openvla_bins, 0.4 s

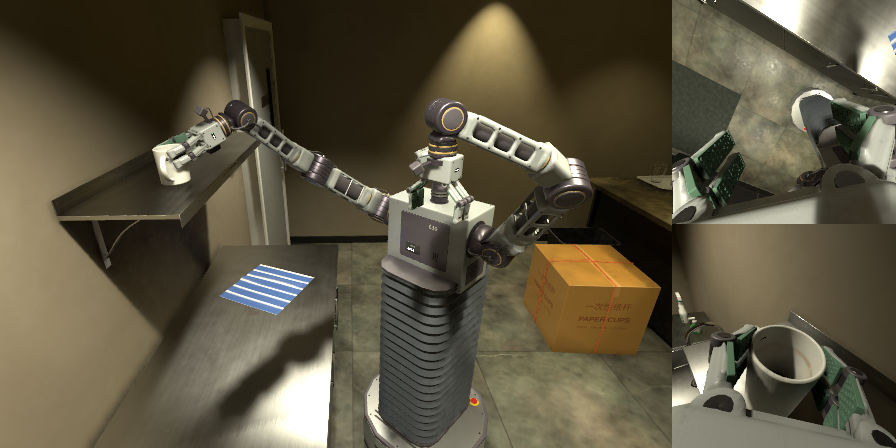R -441 -183 1030, -72 57 -40, -63 -29 72, 78. L 245 -25 940, 3 91 41, -68 -28 67, 112. Camera 944, -3 -91 -41

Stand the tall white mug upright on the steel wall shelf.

129 129 128 128 128 128 116 128 128 128 128 128 128 255
